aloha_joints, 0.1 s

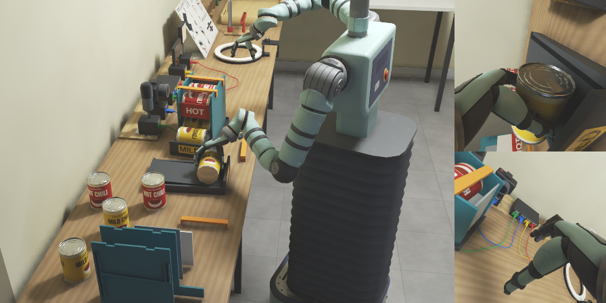R joints 81 67 -78 110 -143 76 -131, 528 -205 272, 0 0 -100, 100 0 0, 81, tips 13 -10 103, 18 89 104, 3 90 105. L joints 11 21 -30 107 10 -125 82, 404 294 68, -12 56 -82, -91 -39 -13, 77, tips 13 5 104, 19 -84 105, 4 -84 105. Torso joints 332. Base. Camera -468 1732 1177, 41 -74 -53, -88 -48 -1
[0.190, 0.366, -0.516, 1.874, 0.182, -2.178, 1.440, 0.95, 0.013, 0.005, 0.104, 0.019, -0.084, 0.105, 0.004, -0.084, 0.105, 1.422, 1.171, -1.364, 1.913, -2.497, 1.325, -2.290, 1.00, 0.013, -0.010, 0.103, 0.018, 0.089, 0.104, 0.003, 0.090, 0.105, 0.332, 0.000, 0.000, 0.000]

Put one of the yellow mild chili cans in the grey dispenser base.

[0.202, 0.308, -0.425, 1.922, 0.325, -2.320, 1.356, 0.94, 0.013, 0.005, 0.104, 0.019, -0.084, 0.105, 0.004, -0.084, 0.105, 1.422, 1.171, -1.364, 1.913, -2.497, 1.325, -2.290, 1.00, 0.013, -0.010, 0.103, 0.018, 0.089, 0.104, 0.003, 0.090, 0.105, 0.332, 0.000, 0.000, 0.000]
